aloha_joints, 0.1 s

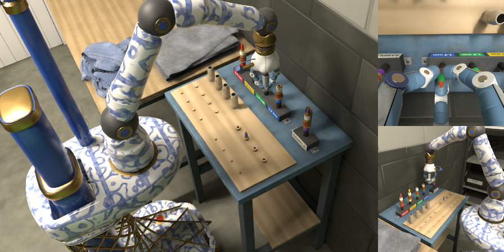R joints 2 26 -2 93 1 61 -64, 539 -32 155, 0 0 -100, 51 86 0, 5, tips 0 -11 146, 9 5 146, -9 5 146. Torso joints 498. Base. Camera 1 -877 1101, 19 65 -74, 89 -43 -14
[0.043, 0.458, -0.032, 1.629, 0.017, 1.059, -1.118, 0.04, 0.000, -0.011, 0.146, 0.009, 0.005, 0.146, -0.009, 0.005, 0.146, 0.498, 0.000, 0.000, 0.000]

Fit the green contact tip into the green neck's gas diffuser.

[-0.029, 0.529, -0.012, 1.473, 0.013, 1.141, -1.028, 0.00, 0.000, -0.003, 0.142, 0.000, -0.001, 0.140, 0.001, 0.000, 0.140, 0.498, 0.000, 0.000, 0.000]
